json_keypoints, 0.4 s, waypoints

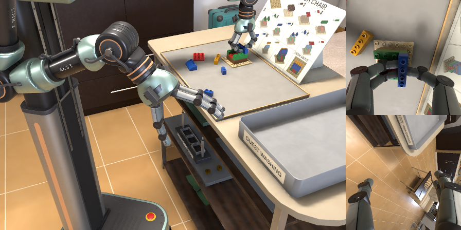R 417 -244 243, 63 0 -77, 77 9 63, 126, tips 0 -75 146, 12 74 147, -12 74 147. L 462 552 54, 0 0 -100, 78 63 0, 10, tips 0 12 126, 12 -15 131, -12 -15 132. Base. Camera 551 -833 712, -23 78 -59, 96 26 -3
{"right": {"points": [340.7, -243.0, 335.8, 360.7, -249.9, 196.9, 473.2, -237.2, 289.3], "thumb": [0.0, -74.9, 145.6], "index": [11.5, 73.7, 146.7], "middle": [-11.5, 73.7, 146.7]}, "left": {"points": [462.2, 552.0, 173.6, 473.7, 561.3, 53.6, 450.2, 542.5, 53.7], "thumb": [0.0, 12.2, 126.0], "index": [11.5, -14.9, 130.7], "middle": [-11.5, -15.2, 131.8]}, "base": [0.0, 0.0, 0.000]}

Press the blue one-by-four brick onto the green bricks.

{"right": {"points": [342.4, -240.3, 336.0, 362.1, -247.5, 197.1, 474.7, -234.6, 289.2], "index": [11.5, 73.6, 146.8], "middle": [-11.5, 73.6, 146.8]}, "left": {"points": [464.5, 553.8, 170.8, 471.7, 559.9, 50.8, 456.1, 547.4, 50.9], "thumb": [0.0, 7.6, 125.5], "index": [11.5, -6.1, 127.4], "middle": [-11.5, -6.0, 127.8]}, "base": [0.1, 0.1, 0.000]}
